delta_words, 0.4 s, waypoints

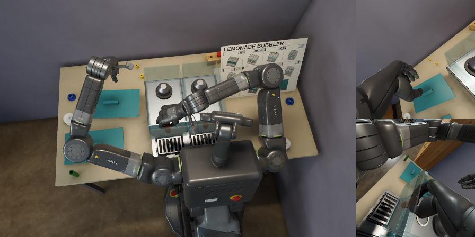R -36 1107 403, -4 100 2, -100 -4 -9, 16, tips 15 32 124, 23 63 125, 6 62 126, -10 43 56, -22 42 51. L -261 1032 600, 1 100 -9, 8 -9 -99, 28, tips 15 -25 125, 21 -68 125, 4 -68 125, -12 -68 122, -28 -71 109. Base. Camera 1343, 1 93 36, 100 -1 0

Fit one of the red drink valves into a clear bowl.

R down 27 close 15t502524491i498488496m500489495r500499500l500500500 L right 0 tipaway 0 open 1t500500500i500500500m500500500r500500500l500501500 B500500500
